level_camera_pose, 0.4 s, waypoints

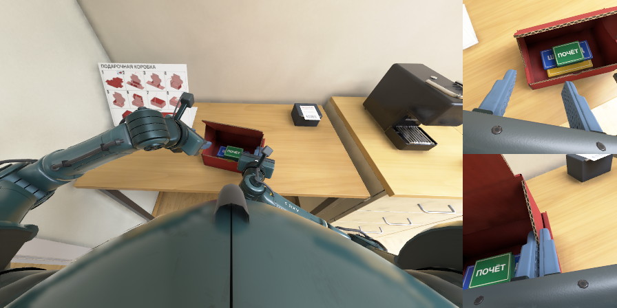R 105 448 367, 27 33 91, 96 3 -29, 2. L -99 350 337, 24 75 62, 77 24 -59, 59. Base. Head 0 52. Camera 1372, 0 79 62, 100 0 0
R526612342527533591596503471002 L475587334524575562577524441059 B500500500 E500500

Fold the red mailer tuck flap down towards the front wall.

R526612342527532591595503470000 L486575333523583551536541417060
